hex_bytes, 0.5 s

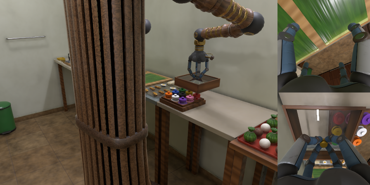R 405 411 1481, 1 100 1, -99 0 16, 20, tips 0 -19 178, 20 0 179, -1 20 178, -20 -1 178. L -154 418 1959, 0 100 0, 71 0 -70, 195, tips 0 110 179, 110 0 179, 0 -110 179, -110 0 179. Base. Camera 581, -1 34 94, 100 2 0

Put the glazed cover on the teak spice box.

B67B7381A800800800F97800800800800800800800800800800800800800800800800800800000800800800800800800800800800800800800800800800
